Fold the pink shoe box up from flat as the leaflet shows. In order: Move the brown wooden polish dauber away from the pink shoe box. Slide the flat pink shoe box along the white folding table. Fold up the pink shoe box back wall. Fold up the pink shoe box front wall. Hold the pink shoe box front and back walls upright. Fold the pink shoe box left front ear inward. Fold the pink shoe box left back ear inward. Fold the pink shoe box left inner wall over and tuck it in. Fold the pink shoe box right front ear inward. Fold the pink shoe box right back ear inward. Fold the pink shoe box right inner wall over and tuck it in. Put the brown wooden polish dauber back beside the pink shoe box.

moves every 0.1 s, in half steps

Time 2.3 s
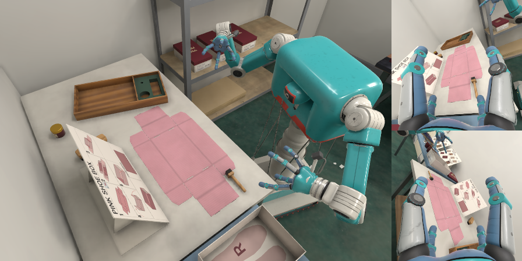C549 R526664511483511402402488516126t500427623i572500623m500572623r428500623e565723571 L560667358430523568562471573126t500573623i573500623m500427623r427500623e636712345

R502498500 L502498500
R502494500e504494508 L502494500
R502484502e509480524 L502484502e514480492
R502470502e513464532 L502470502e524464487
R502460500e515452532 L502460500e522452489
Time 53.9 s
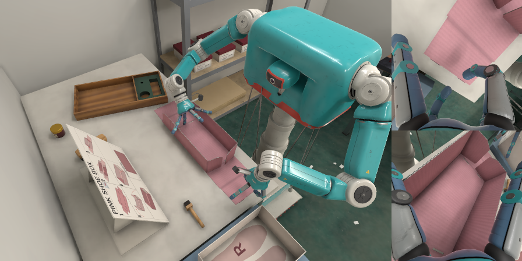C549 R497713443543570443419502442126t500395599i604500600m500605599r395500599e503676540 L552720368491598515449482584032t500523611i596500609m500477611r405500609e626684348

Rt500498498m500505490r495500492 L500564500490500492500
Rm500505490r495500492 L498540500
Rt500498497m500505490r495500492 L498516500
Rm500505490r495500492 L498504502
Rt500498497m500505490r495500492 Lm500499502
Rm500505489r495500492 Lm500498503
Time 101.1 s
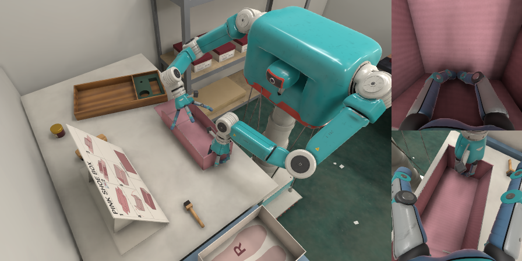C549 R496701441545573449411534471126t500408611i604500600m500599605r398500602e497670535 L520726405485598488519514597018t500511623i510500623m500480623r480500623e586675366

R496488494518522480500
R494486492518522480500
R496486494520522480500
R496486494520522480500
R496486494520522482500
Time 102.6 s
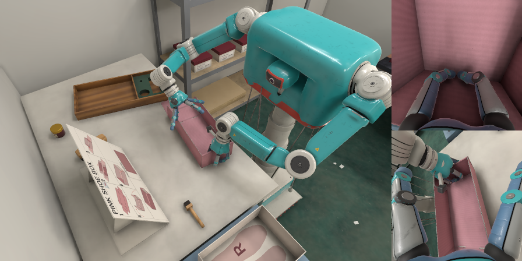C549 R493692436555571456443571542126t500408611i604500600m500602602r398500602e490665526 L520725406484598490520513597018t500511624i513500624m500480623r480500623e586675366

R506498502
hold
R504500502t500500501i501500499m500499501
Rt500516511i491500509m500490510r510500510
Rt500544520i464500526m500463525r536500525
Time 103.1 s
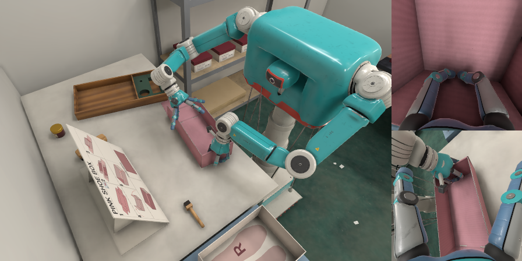C549 R493691436554572456443570544126t500412615i602500602m500601603r399500604e490665526 L520725406485598490520513597018t500511624i513500624m500480623r480500623e586675366

Rt500571516i439500530m500433529r559500528
Rt500584496i431500521m500427525r565500520
Rt500574478i443500507m500444510r553500507
Rm500472500r534500500
Rt500515490i489500499r513500499
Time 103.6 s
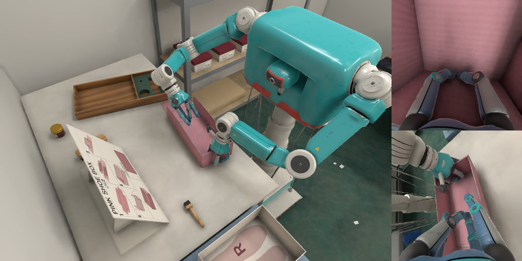C549 R494692437555571456444570544000t500519614i524500631m500527632r474500632e490665526 L520725406485598490520513597018t500511624i513500624m500480623r480500623e586675366

Rt500501499i495500497m500489496r507500497
Rt500496503i494500488m500488487r507500487
Rt500485509i495500472m500491472r504500472
Rt500483509i500500465m500495464r500500465
Rt500482510i507500474m500496471r494500473
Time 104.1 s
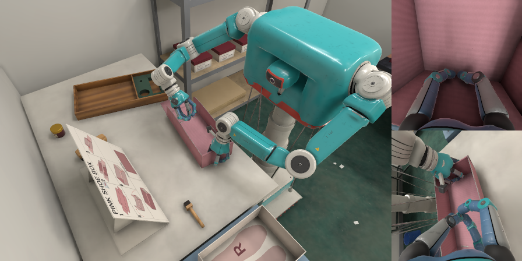C549 R494692437555571456444570544000t500511618i512500605m500520612r488500605e490665526 L520725406485598490520513597018t500511624i513500624m500480623r480500623e586675366

Rt500489505r493500486
Ri504500496m500503493r495500496
Ri502500498m500502496r497500499
R500500494500498500500
R507500472502486506500
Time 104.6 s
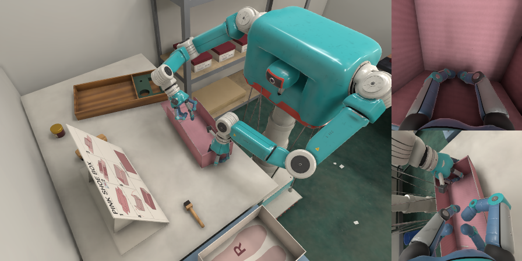C549 R494692436555571456444570544006t500500623i519500591m500519591r481500591e490665526 L520725406485598490520513597018t500511624i513500624m500480623r480500623e586675366

R513502446504474512500
R516504434504470514500
R518504436504468514500
R517502438506468516500
R516502436506470516500
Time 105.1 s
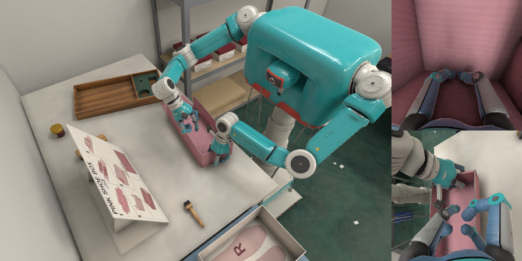C549 R498693420556579475426561528006t500500624i519500591m500519591r481500591e487661502 L520725406484598490520513597018t500511624i513500624m500480623r480500623e586675366

R520508429504470514500
R524516427504474512500
R530526431502484508500
R531532441500492504500
R519522466
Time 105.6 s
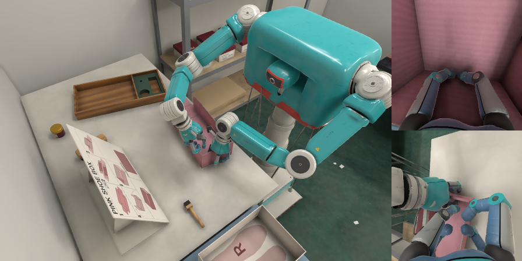C549 R506699402552585489416553514006t500500624i519500591m500519591r481500591e492657478 L520725406484598490520513597018t500511624i513500624m500480623r480500623e586675366

R506506488
hold
hold
R498514502
R496528502
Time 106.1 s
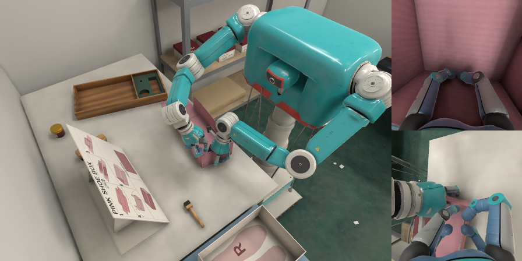C549 R507701401552585489416553514006t500500624i519500591m500519591r481500591e493658477 L520725406484598490520513597018t500511624i513500624m500480623r480500623e586675366

R496526502 L504528492
R498518500 L504528494
R498518500 L502528496
R496522500
R498522500
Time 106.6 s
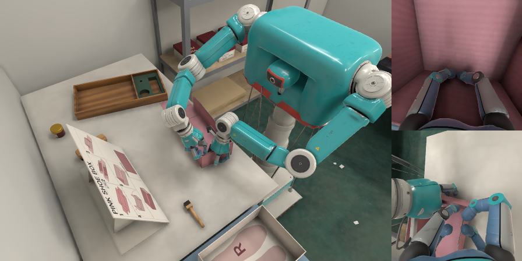C549 R506705401552585488416553513007t500499624i519500591m500519591r481500591e494659477 L520726406485598490520513597018t500511623i513500624m500480623r480500623e586675367

Rt500502499 L502528496
hold
hold
R500496500t500503499 L500522498i498500499
R496470502 L500516498i499500500
R484440514 L500512498488494502500t500502500i502500500m500498500r498500500
